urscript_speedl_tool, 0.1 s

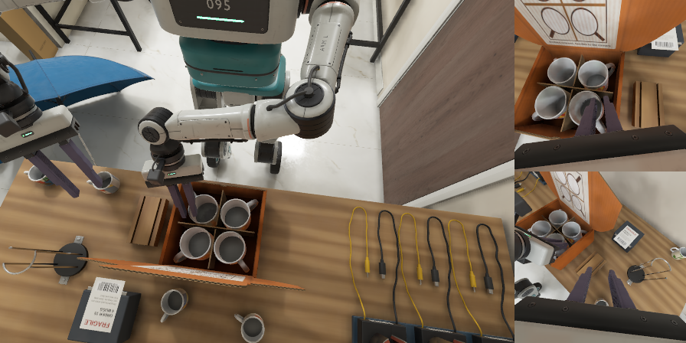R -370 536 166, 21 87 -44, -88 -2 -47, 40. L -172 673 139, 8 86 -50, -99 0 -15, 17. Base. Camera 1559, 2 94 35, 100 -2 0

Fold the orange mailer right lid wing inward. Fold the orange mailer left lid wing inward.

speedl(in_tool([0.214, 0.065, -0.068, 0.27, -0.08, -0.98]), a=5) # right
rq_move(176) # right
speedl(in_tool([0.107, -0.029, -0.133, -0.09, 0.04, 0.19]), a=5) # left
rq_move(197) # left
set_base([0.000, 0.000, 0.00])
